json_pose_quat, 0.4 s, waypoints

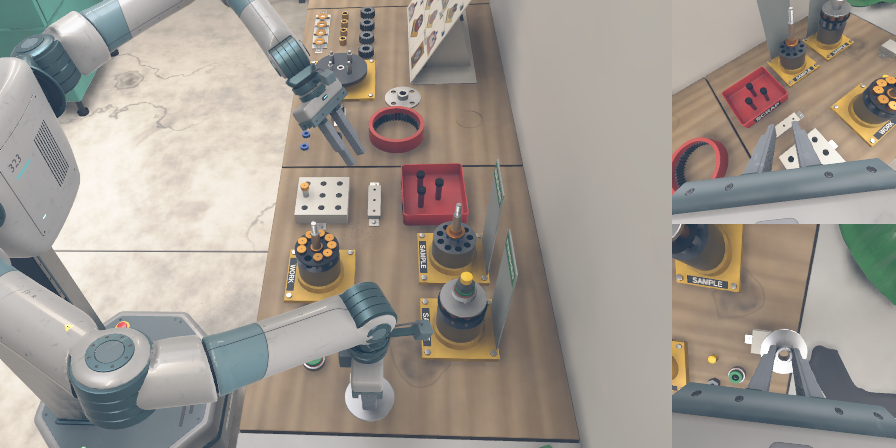R 753 -333 101, 0 0 -100, 0 -100 0, 29. L 710 224 148, 50 -28 -82, -50 -87 -1, 30. Base. Camera 783 -798 1094, -8 65 -76, 100 5 -6
{"right": {"position": [0.753, -0.333, 0.101], "rotation": [0.000, -1.000, 0.000, 0.001], "gripper": 0.029}, "left": {"position": [0.710, 0.224, 0.148], "rotation": [0.075, 0.920, -0.248, 0.295], "gripper": 0.030}, "base": [0.000, 0.000, 0.000]}

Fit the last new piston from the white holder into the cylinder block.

{"right": {"position": [0.753, -0.333, 0.102], "rotation": [0.001, -1.000, -0.001, -0.001], "gripper": 0.000}, "left": {"position": [0.606, 0.208, 0.128], "rotation": [0.076, 0.921, -0.248, 0.290]}}
